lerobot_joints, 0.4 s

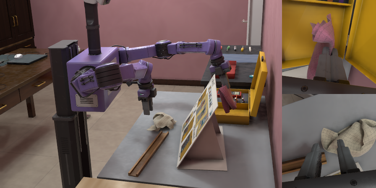R joints 123 52 67 140 -52 -83 118, 325 -107 104, 4 13 -99, 19 97 14, 32. L joints 96 18 94 59 -70 -97 -30, 693 104 163, 35 -4 -93, 92 -19 35, 4. Torso joints 640. Base. Camera 622 -1750 756, -19 93 -32, 98 18 -4
{"right_j1.pos": 122.8, "right_j2.pos": 51.7, "right_j3.pos": 67.2, "right_j4.pos": 140.1, "right_j5.pos": -52.1, "right_j6.pos": -82.5, "right_j7.pos": 117.7, "right_grip.pos": 34, "left_j1.pos": 96.3, "left_j2.pos": 18.3, "left_j3.pos": 94.0, "left_j4.pos": 59.5, "left_j5.pos": -70.2, "left_j6.pos": -97.4, "left_j7.pos": -29.9, "left_grip.pos": 4, "t1.pos": 640.4, "forward.pos": 0.0, "left.pos": 0.0, "turn_left.pos": 0.0}

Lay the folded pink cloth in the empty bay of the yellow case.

{"right_j1.pos": 125.6, "right_j2.pos": 52.2, "right_j3.pos": 63.2, "right_j4.pos": 141.1, "right_j5.pos": -50.3, "right_j6.pos": -82.6, "right_j7.pos": 130.1, "right_grip.pos": 34, "left_j1.pos": 94.8, "left_j2.pos": 11.7, "left_j3.pos": 93.7, "left_j4.pos": 47.9, "left_j5.pos": -75.2, "left_j6.pos": -90.8, "left_j7.pos": -31.0, "left_grip.pos": 0, "t1.pos": 640.6, "forward.pos": 0.1, "left.pos": 0.0, "turn_left.pos": 0.0}
